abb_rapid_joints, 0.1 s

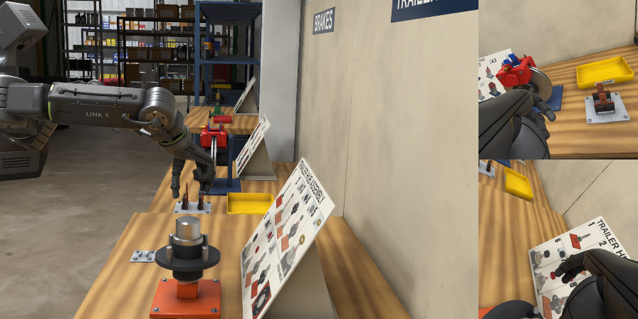R joints 54 121 -62 90 135 -60 -49, 309 -604 1073, 0 1 -100, 97 25 0, 66, tips 13 0 104, 20 79 105, 5 79 105, -9 34 55, -18 33 50. L joints 64 79 -54 101 95 -60 20, 521 359 1042, -2 -34 -94, -100 8 -1, 37, tips 12 -5 95, 13 -73 96, 5 -36 62, -9 -34 55, -18 -33 49. Torso joints 709. Base. Camera -178 -1560 1368, 52 83 -21, 85 -53 2
T_ROB_R: MoveAbsJ [54.0,120.8,-61.6,90.3,134.9,-60.1,-48.7], vmax, fine, tool0;
T_ROB_R: g_MoveTo 66.4;
T_ROB_R: Set_thumb [12.8,0.0,104.1];
T_ROB_R: Set_index [20.5,79.1,105.0];
T_ROB_R: Set_middle [5.3,79.0,105.2];
T_ROB_R: Set_ring [-8.5,33.7,55.3];
T_ROB_R: Set_little [-18.1,32.7,50.0];
T_ROB_L: MoveAbsJ [63.7,79.3,-53.7,100.5,94.6,-59.9,20.2], vmax, fine, tool0;
T_ROB_L: g_MoveTo 37.4;
T_ROB_L: Set_thumb [12.4,-4.9,95.3];
T_ROB_L: Set_index [13.0,-73.4,96.2];
T_ROB_L: Set_middle [5.3,-36.3,62.1];
T_ROB_L: Set_ring [-8.5,-33.6,55.4];
T_ROB_L: Set_little [-18.2,-33.5,49.4];
Set_torso [708.6];
Set_base [0.0,0.0,0.0];

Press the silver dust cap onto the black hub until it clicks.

T_ROB_R: MoveAbsJ [49.6,120.9,-53.3,99.0,131.3,-56.6,-36.9], vmax, fine, tool0;
T_ROB_R: g_MoveTo 66.3;
T_ROB_R: Set_thumb [12.7,0.2,104.0];
T_ROB_R: Set_index [20.3,78.8,105.0];
T_ROB_R: Set_middle [4.8,78.7,105.3];
T_ROB_R: Set_ring [-8.6,33.9,55.1];
T_ROB_R: Set_little [-17.8,32.7,50.1];
T_ROB_L: Set_thumb [12.4,-4.8,95.3];
T_ROB_L: Set_middle [5.3,-36.4,61.5];
T_ROB_L: Set_little [-18.0,-33.4,49.5];
